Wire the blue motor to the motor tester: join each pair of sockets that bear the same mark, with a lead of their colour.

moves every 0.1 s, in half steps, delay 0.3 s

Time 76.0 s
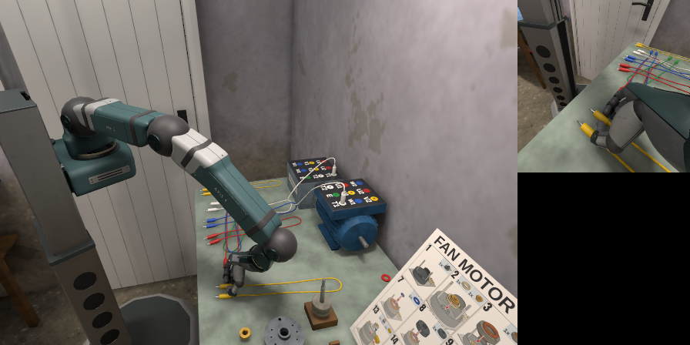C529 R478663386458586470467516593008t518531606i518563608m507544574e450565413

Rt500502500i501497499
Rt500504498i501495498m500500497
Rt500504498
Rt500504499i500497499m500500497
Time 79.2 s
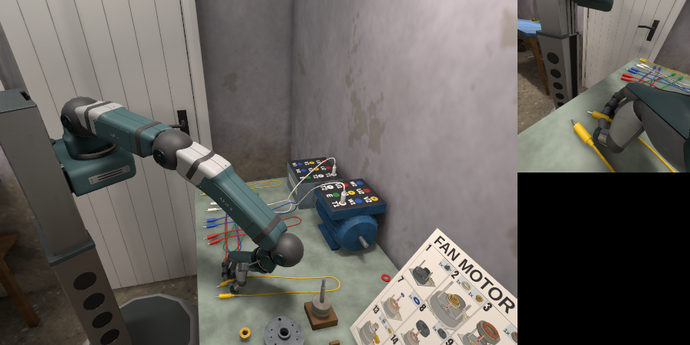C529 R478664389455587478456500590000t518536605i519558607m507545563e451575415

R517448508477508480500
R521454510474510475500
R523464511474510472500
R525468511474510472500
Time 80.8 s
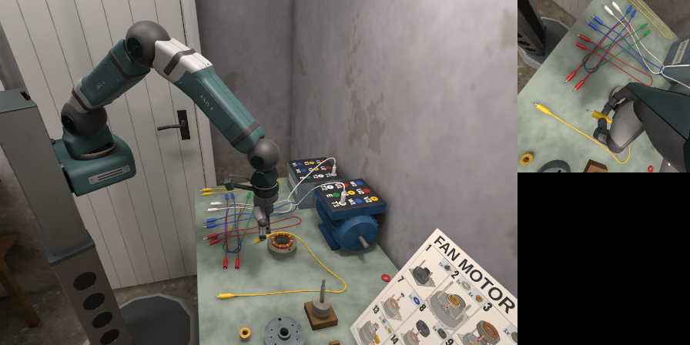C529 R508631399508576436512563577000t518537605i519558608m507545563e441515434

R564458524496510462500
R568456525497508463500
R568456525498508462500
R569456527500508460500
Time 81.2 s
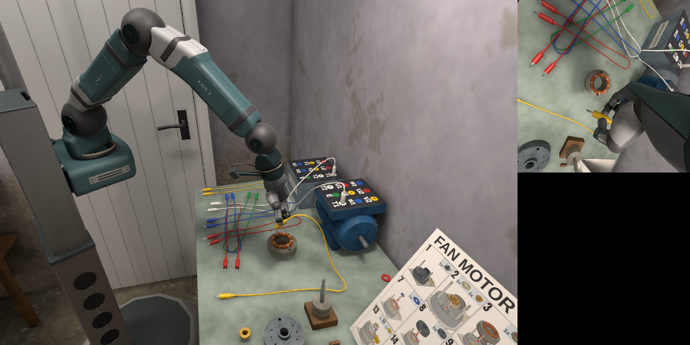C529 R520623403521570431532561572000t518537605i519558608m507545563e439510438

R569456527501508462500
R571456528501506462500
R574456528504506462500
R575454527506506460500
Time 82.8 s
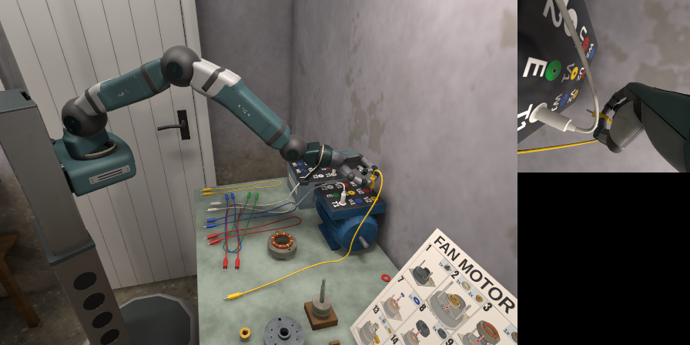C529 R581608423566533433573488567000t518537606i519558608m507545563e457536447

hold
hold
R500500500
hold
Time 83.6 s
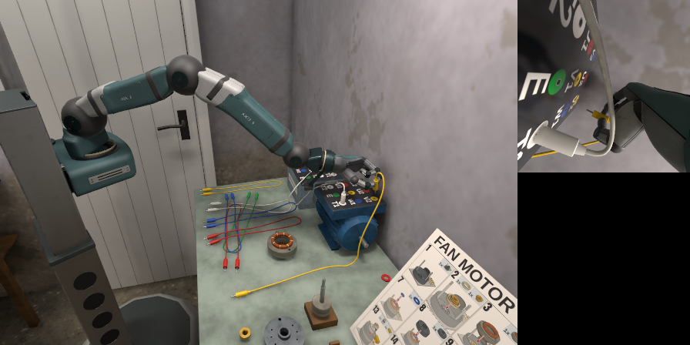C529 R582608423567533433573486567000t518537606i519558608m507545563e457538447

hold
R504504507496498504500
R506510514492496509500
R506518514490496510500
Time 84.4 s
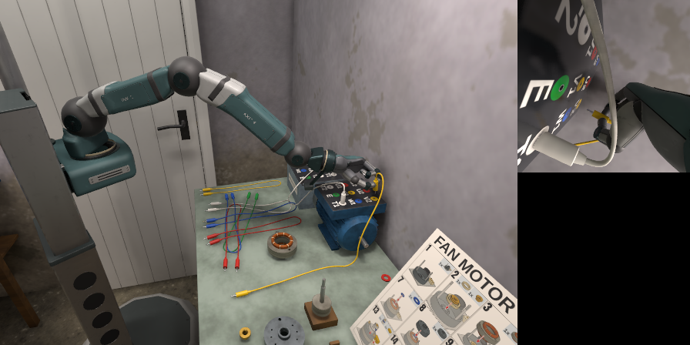C529 R583612426567533433572495570000t518537606i518558608m507545563e458540448

R500510500
R500506500
hold
hold
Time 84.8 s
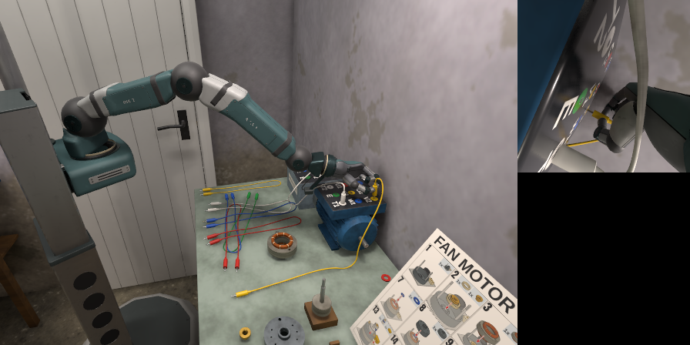C529 R584615426567533433572495570000t518537606i518558608m507545563e459542448

R503506500t503518489i504481486
R504506499t504519488i505480485
R504510499t504520488
R504514499
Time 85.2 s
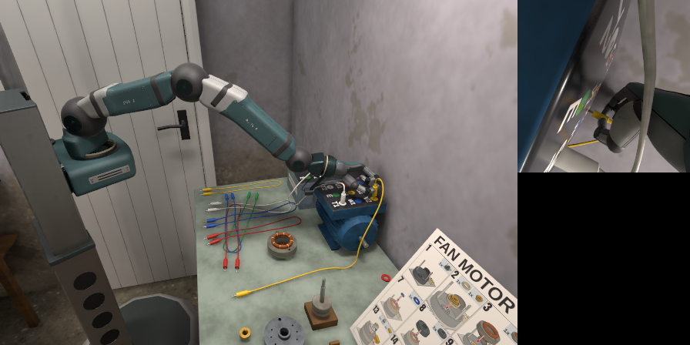C529 R584615426567533434571495570000t517537606i518558608m507545563e459543448

R504520499
R504524499500500503500
R506522497
R504524496t504521486i505481487
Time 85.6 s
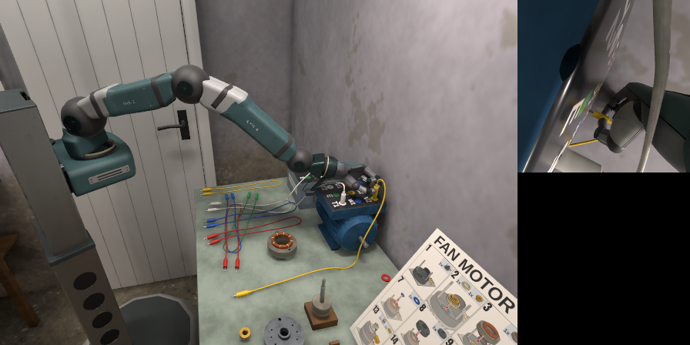C529 R584616426567533434571495570000t517537606i518557607m507545563e459545448

hold
hold
hold
R504520493
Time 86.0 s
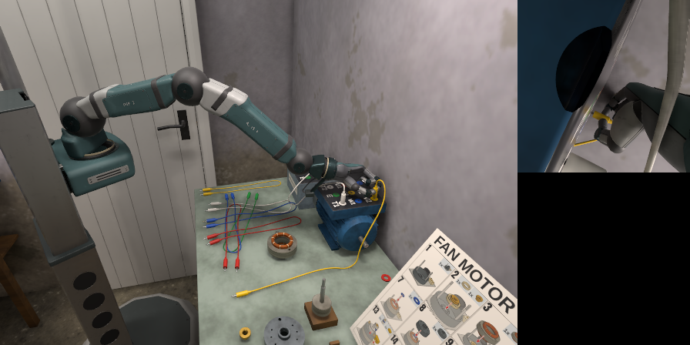C529 R584617427567533434571495570000t515537606i518557608m507545563e460545448

hold
R504522493
R504524493
hold
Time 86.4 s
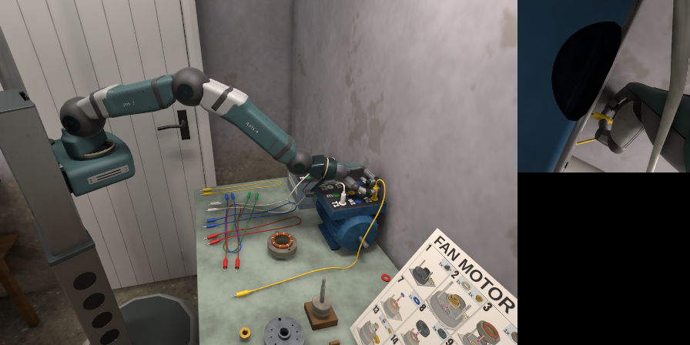C529 R584617427567533434571494570000t515537606i518557608m507545563e460546448

R504526490
hold
hold
R503528489
R504530490
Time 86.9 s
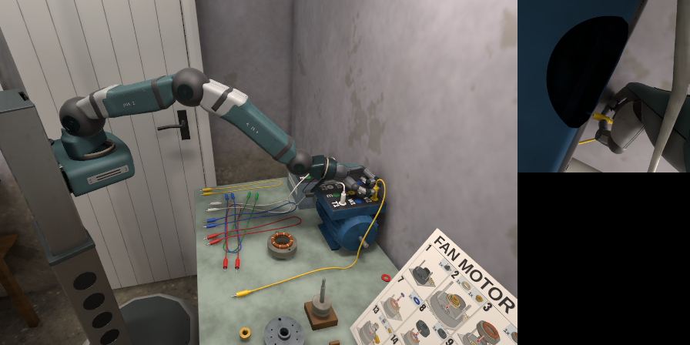C529 R584617427568533434571494570000t514536606i518556608m507545563e460546448

hold
R503530489
hold
hold
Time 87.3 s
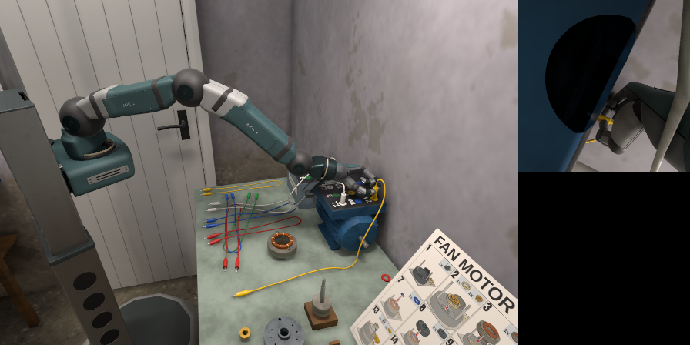C529 R584618427568533434571494570000t513536606i518556608m507545563e460546448

R507506501500500500500
hold
R506506500
Ri504483484
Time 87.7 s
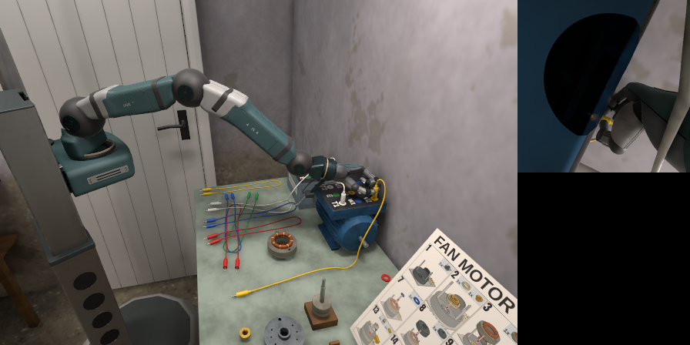C529 R584618427568533434571493570000t513536607i518555609m507545563e460546448

Rt507522486i504484486
R503516494499502501500t503510495i502492495
R503526489499502504500t499500500i500501500
R501530487497502506500t500498500i500503500
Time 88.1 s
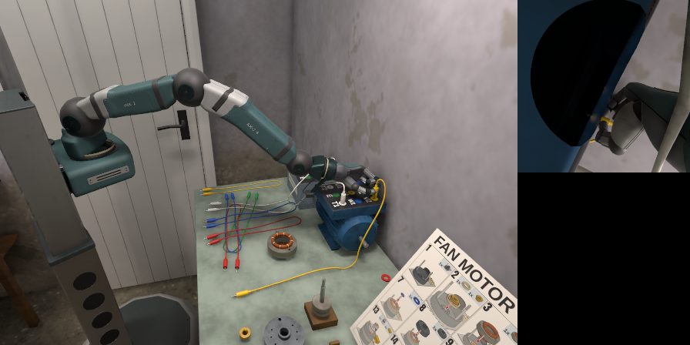C529 R585618428568532434571493570000t513535607i519554609m507545563e460546449

R503524483t502496500i499505500
Rt504494499i498510499m500499504
R504506484t505495499i498511499m500500506
R507502484t504500499i498511499m500500506
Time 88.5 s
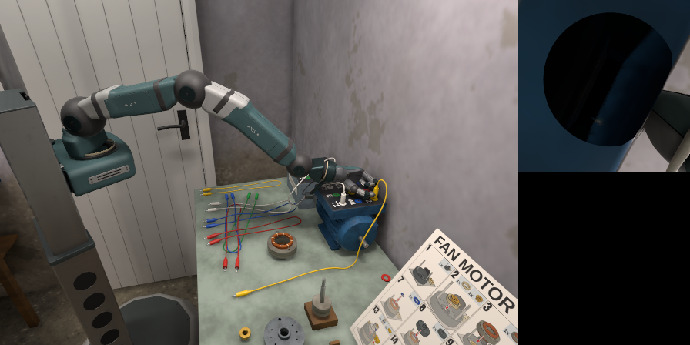C529 R584621428568533434571495570003t512532608i519555608m507545563e460547449

Rt502503500i498511501m500500502
R507502487t501504500m499500502
R508500489i498511502m499500502
R504488490i498511502
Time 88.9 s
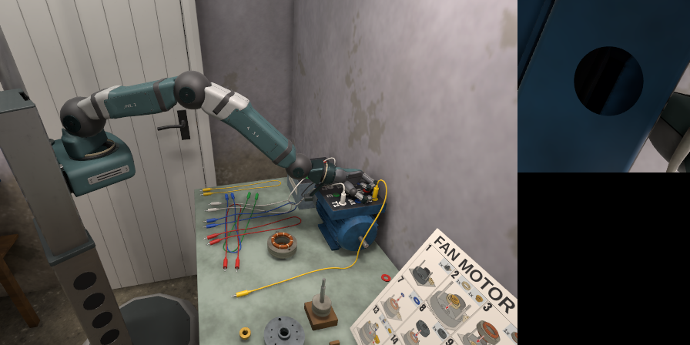C529 R584621427567533434571495570007t517530607i518559606m507544569e460548448

R497472492t501501500i498511502m500500502
R486450500500500500500i498510502m500500502
R475436514m500500502
R472446514513502501500i499502500m500499502
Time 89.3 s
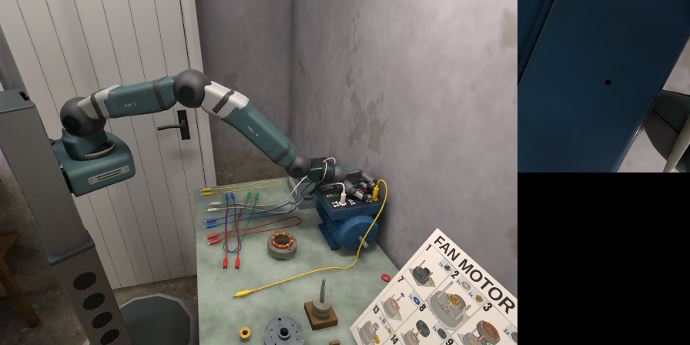C529 R583618429568533434570496571009t517532607i517566608m506544572e459545449

R480466506525506503500i501494500
R493486496531510503500i501492499
R501496493534512503500
R503496494535512501500
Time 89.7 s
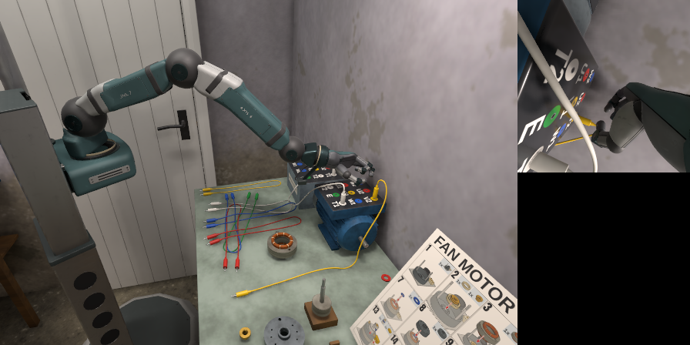C529 R578609433567539437571490569010t518532607i517569609m506543574e455532450

R501496496535512501500
R501498496535512501500i500499500
R503498497535512501500
R504498496535512501500
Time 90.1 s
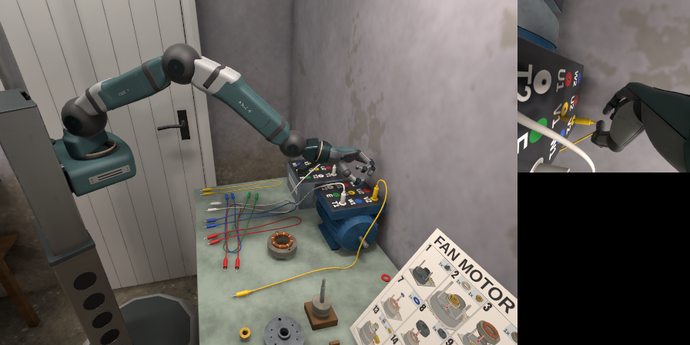C529 R578609431561555444577474558006t518532607i518564608m506543574e455531449

R503498494535514501500
R501500493535514501500
R501500493533514501500t500499500
R501500496533514501500
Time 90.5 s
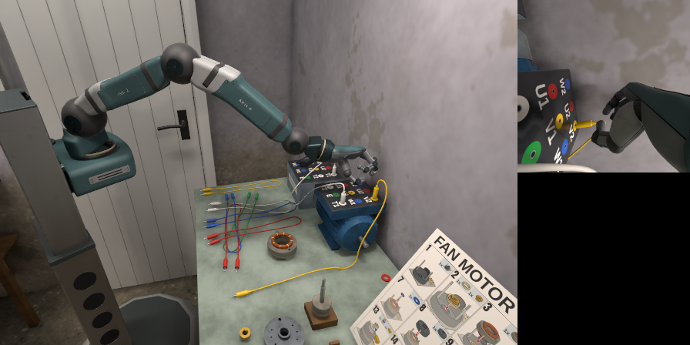C529 R579609431556570454582462542006t518532607i518563608m506543574e454531448

R501500496534514500500
R503500494534516500500
R501500493534516500500
R501498493534516500500
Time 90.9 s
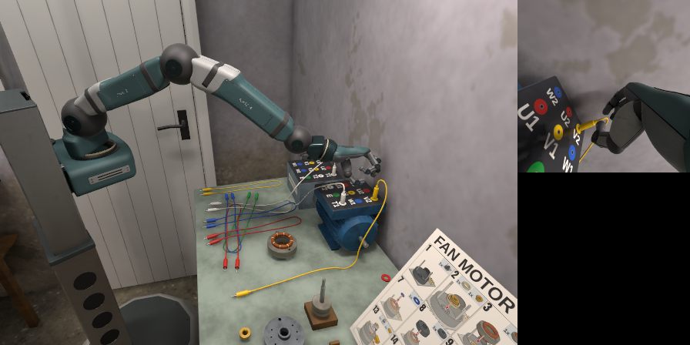C529 R579609430551581470586453520007t517531607i518563608m506543574e454531447

R501500493533516501500
R501500493533516501500
R501502493533516501500
R501502493533516499500
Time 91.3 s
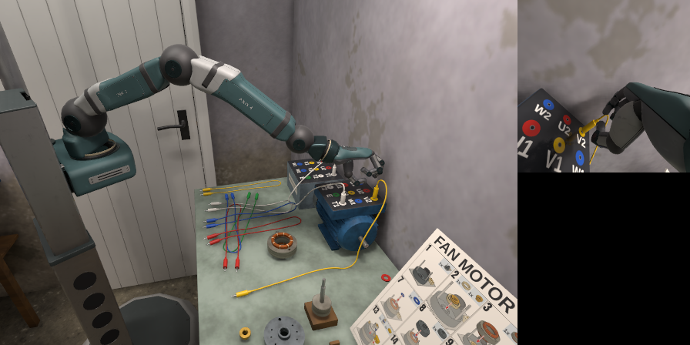C529 R579610429547587485588452497007t517531607i518563608m506543574e454531446

R500502494533518499500
R500502494533518499500
R500502494531518500500
R500502492533518501500
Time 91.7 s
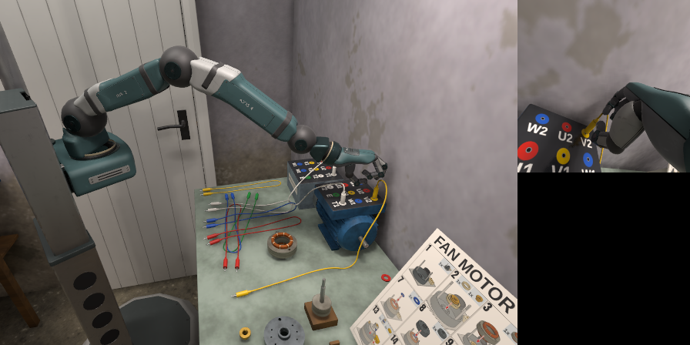C529 R579610428547588501585455474007t517531607i518563608m506543574e455532444

R500502492531518500500
R501502493531518500500
R500502494533518499500
R500502494533520499500
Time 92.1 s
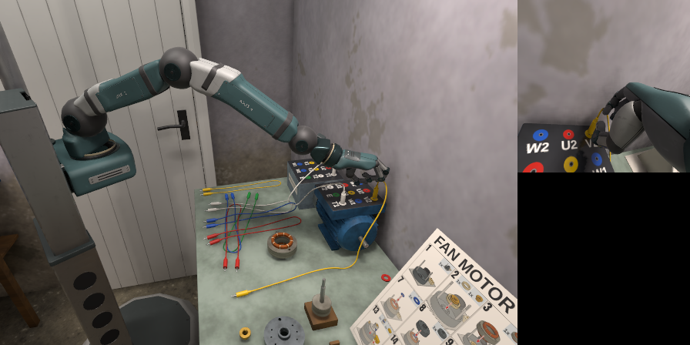C529 R580611428548586515581463454007t517531607i518563608m506543574e455533443

R499502493531520500500
R499502493531518500500
R500504494530520499500
R500504494530520499500
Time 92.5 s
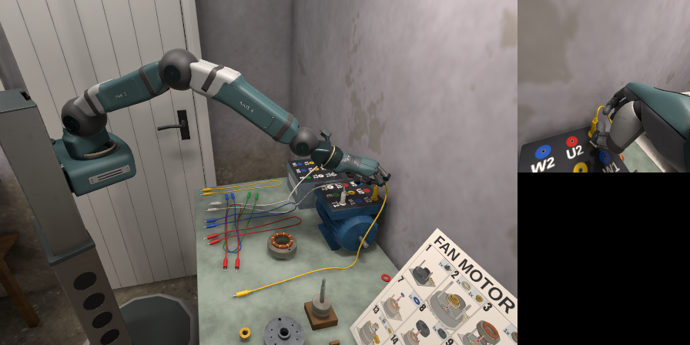C529 R580611427552581529572477435007t517531607i518563608m506543574e455534442

R500502494531520500500
R500502494527518499500
R500502497520512500500
R500502497511508500500
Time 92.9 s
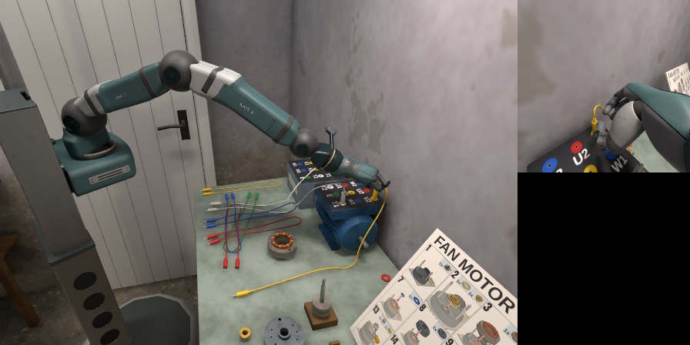C529 R580611426556574537563491423007t517531607i518563608m506543574e455534442

hold
hold
hold
R510504507500498500500t500499500i500501500
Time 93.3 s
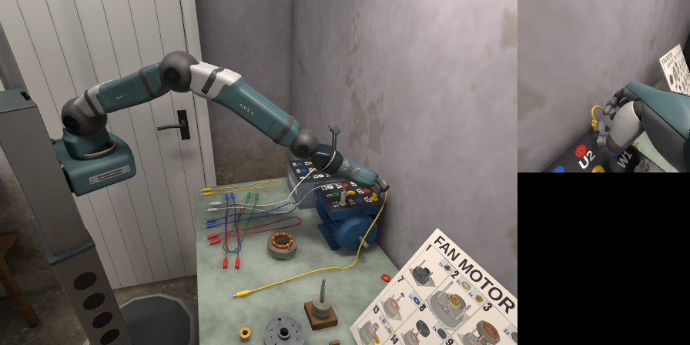C529 R580611426559569541558498419007t517531607i518563608m506543574e455535442

R520510514
R520512514500498500500
R513506510
R506502506i500499500
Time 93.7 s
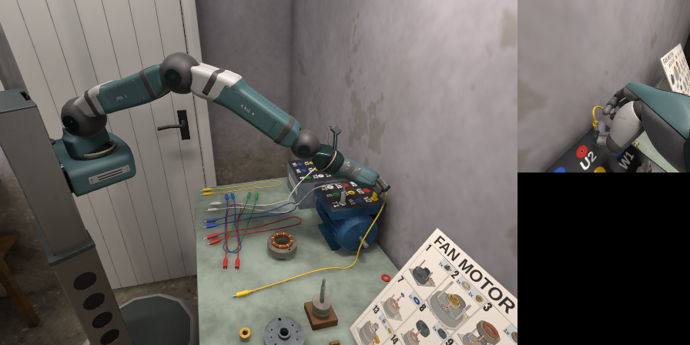C529 R583613428559570541559498419008t517530607i518564608m506543574e456537442

hold
R500500500500500500500
R500500500
Rt500505500i500495500
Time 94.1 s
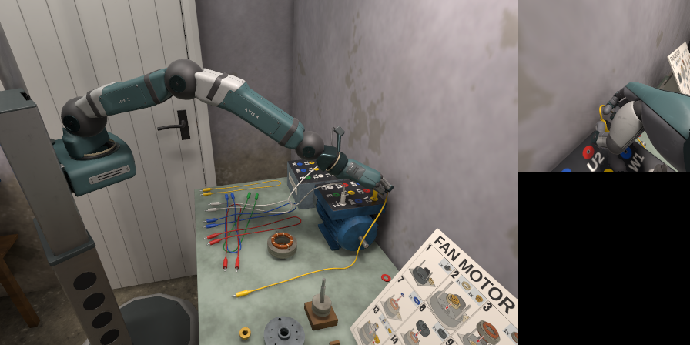C529 R584613429559569542559498419008t517530607i518564608m506543574e457539443

R503500500
R506502500i501494500
R506502500i501494500
R504502501t500501500i501494500
Rt500502499i500494499
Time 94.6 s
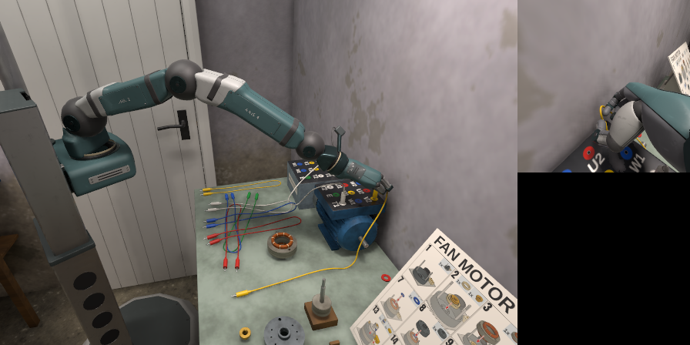C529 R585614428559569542559498419001t518535607i518558608m506543574e457540443

Rt500498500i500494499
Ri501495499
Ri501495498
Rt501505498m500501500
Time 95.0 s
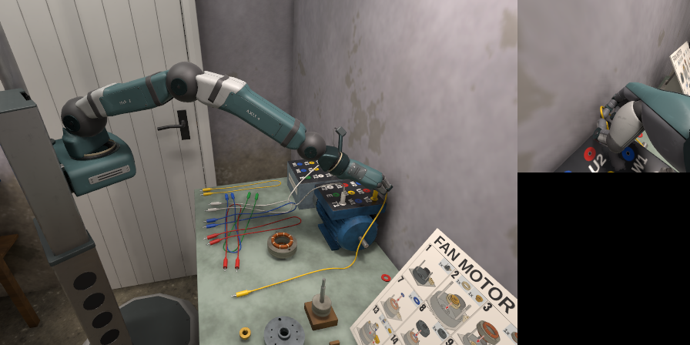C529 R585614429559569542559498420000t517535606i519552608m506543574e458541443

Rt501509497i501495496m500500497
Ri501494496
Rt501509496i502493495m500500497
R499500499t501512494i502490493m500500497
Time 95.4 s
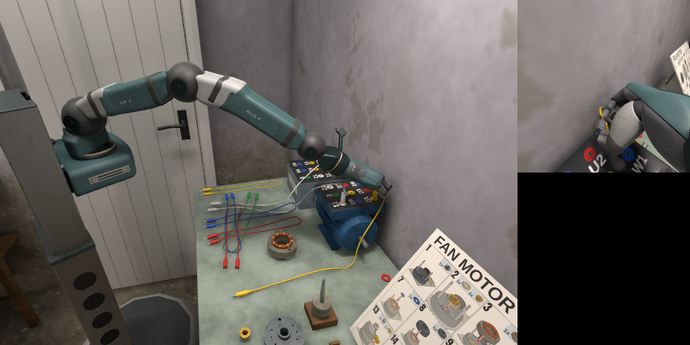C529 R585614429559569542559498420000t518535606i519550608m506543573e458541443

R496502499t501513493i502489492m500500497
R496506499t501512494m500500497
R497512500t501509496i502492495m500500497
R499518501t500506498i500495497
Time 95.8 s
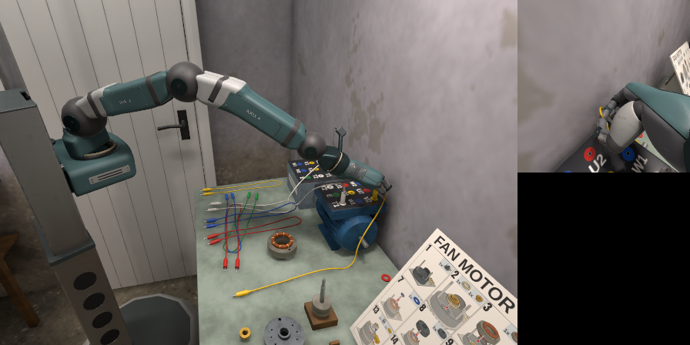C529 R585614429559569542559498419000t518537606i520550607m506543569e457541443

R501524501t500504499i501496498m500501500
R501528501m500500502
R501530501t500504499m500500503
R501530501m500500503
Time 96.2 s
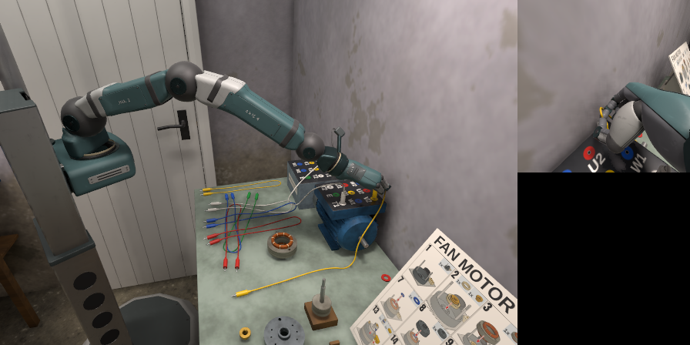C529 R585614429559569542559497420000t518537606i520550607m506544567e458541443

hold
Rt500505499
Ri500495498
hold
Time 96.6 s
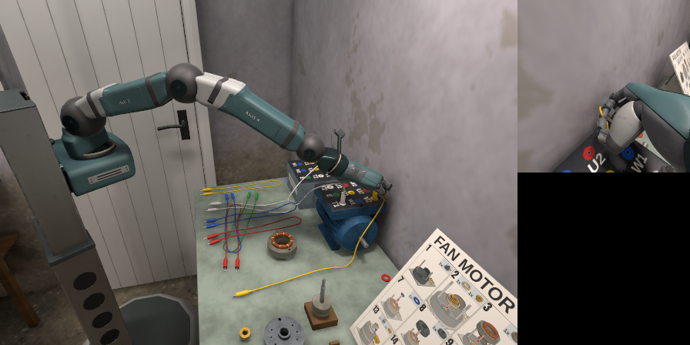C529 R585614429560569542559497420000t518537605i521550606m506544570e458542442

Rt500507498i500494497
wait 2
R500530503t500508497i500492496m500500499
R500534503
R500538503t500509497
R503532503
R501532504
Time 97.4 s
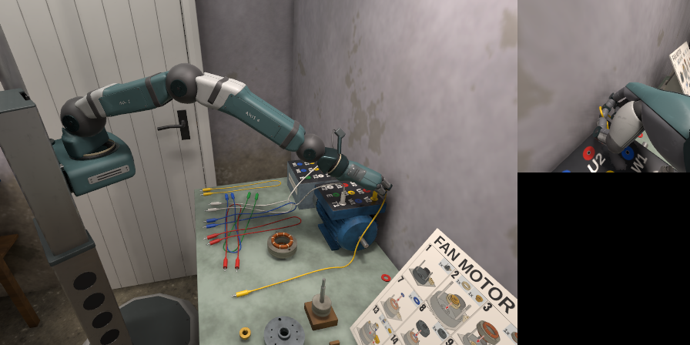C529 R585615429559569542559498420000t519537605i521550606m506544569e458542442

Rt500510497i501491496
hold
Rt500511496i501490495m500500499
hold
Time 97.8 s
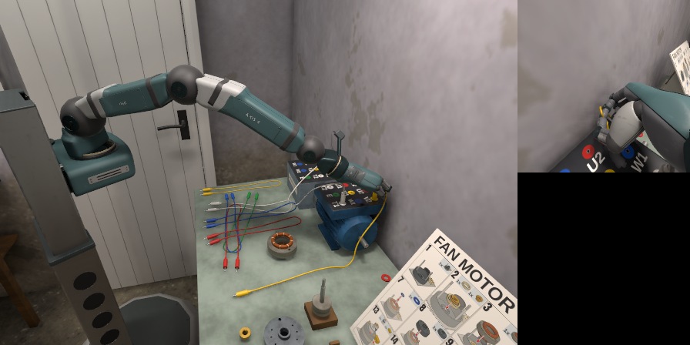C529 R585616428560569542559497420000t519537605i521550606m506544569e458543442

R506504500500500500500
Rt501512495i502489494m500500499
Rt501512495
R501508501t500509496i501492495
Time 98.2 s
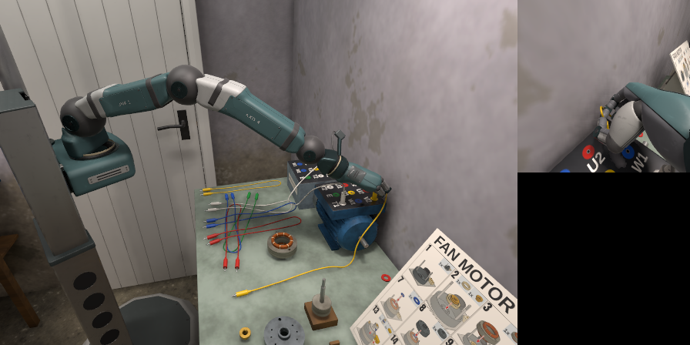C529 R585616428559569542559497420000t519537604i520550606m506544568e458543442

Rt500506498i501495497m500500501
R503502500t499503499i500497499
Rm500500502
Rt500504499m500500502
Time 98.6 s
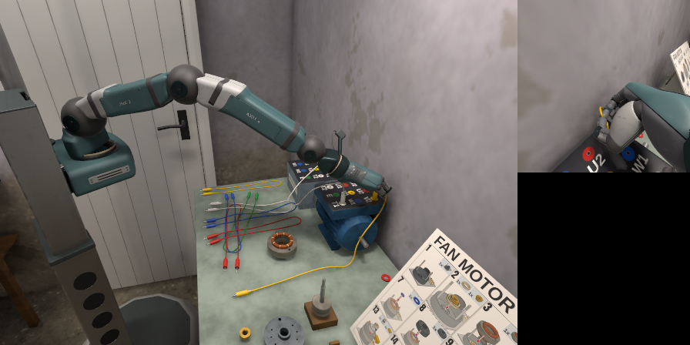C529 R585615428560569542559497419000t518537605i520549606m506544567e458542442

Rm500500502
hold
R500500500
hold
R503502500m500500501
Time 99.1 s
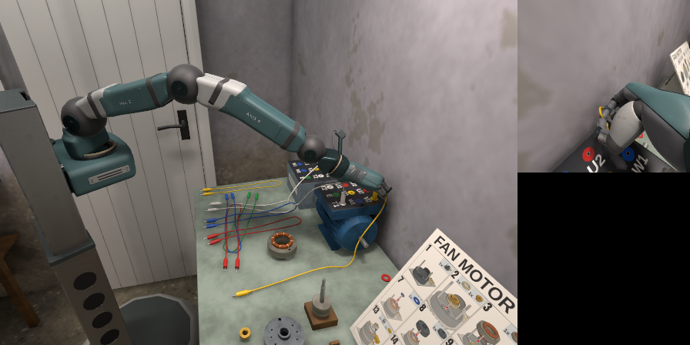C529 R585615428560569542559497419000t518536606i519549607m507544570e458542442

hold
R501506501i501497498
R500522503500500503500t500501499i500502499m500500501
R497534506t500496502i499510500m500500502
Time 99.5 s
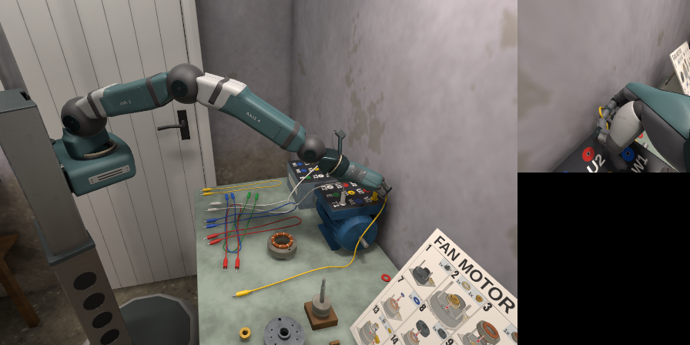C529 R585615428560569541559497419000t518536606i519549607m507543571e458542442

R499534504t499493502i498514501m500500502
Rt499493502i498513502m500500502
Rt499496499i498511503
Rt500499499i499503501
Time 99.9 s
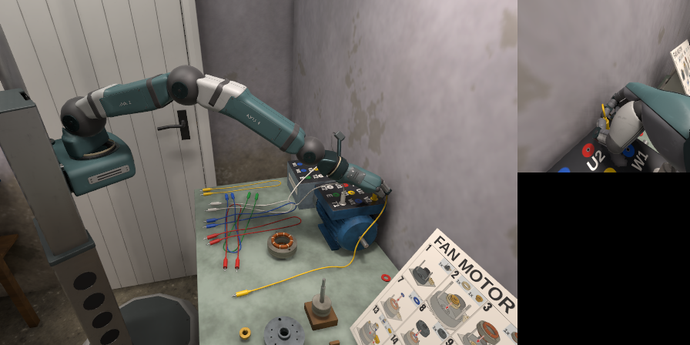C529 R585617429559569542560498420002t518533607i519556605m507543573e458544443

R499498501500500500500
Ri500498500
hold
R500496500
